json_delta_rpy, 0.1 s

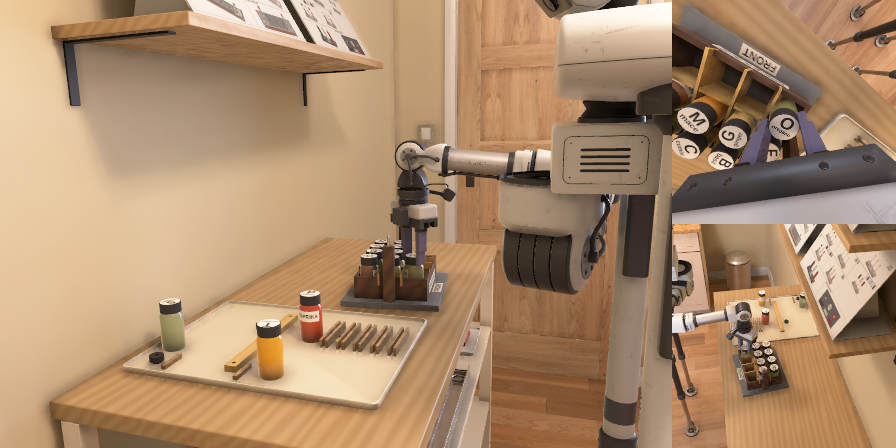R 512 -379 107, -1 0 -100, -75 66 1, 38. Base. Camera 249 817 422, 34 -92 -19, -94 -34 -4

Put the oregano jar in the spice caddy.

{"arm": {"position": {"x": -0.2, "y": -0.2, "z": -1.6}, "grip": 0.00}}
